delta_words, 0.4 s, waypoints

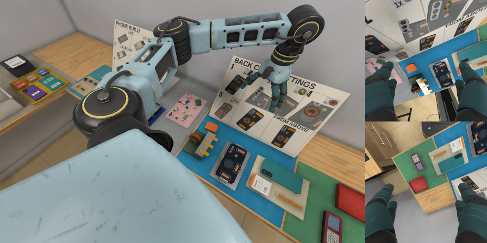R 503 292 48, 0 100 0, -53 0 85, 112, tips 19 -66 131, 19 66 131, -19 66 131, -19 -66 131. L 275 377 378, 0 100 0, 53 0 -85, 112, tips 19 66 131, 19 -66 131, -19 -66 131, -19 66 131. Base. Head 58 55. Camera 624, 0 82 57, 100 0 0

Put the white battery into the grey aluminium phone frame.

R tipaway 0 L right 1 down 14 near 17 ccw 8 close 22t500485500i500514500m500514500r500486500 B500500500
